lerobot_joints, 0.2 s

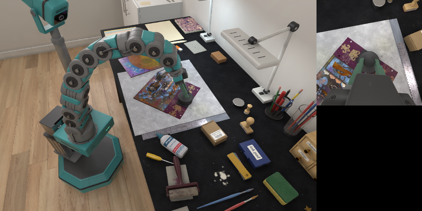R joints -13 6 -7 14 16 27 -4, 592 265 821, 37 17 -91, 43 -90 0, 31. Torso joints 210. Camera 772 -427 1513, -29 60 -75, 90 44 1
{"j1.pos": -12.8, "j2.pos": 6.1, "j3.pos": -7.3, "j4.pos": 13.6, "j5.pos": 16.0, "j6.pos": 27.4, "j7.pos": -4.1, "grip.pos": 39, "t1.pos": 210.3}

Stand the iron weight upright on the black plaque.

{"j1.pos": -12.8, "j2.pos": 6.1, "j3.pos": -7.3, "j4.pos": 13.6, "j5.pos": 16.0, "j6.pos": 27.4, "j7.pos": -4.1, "grip.pos": 89, "t1.pos": 210.5}
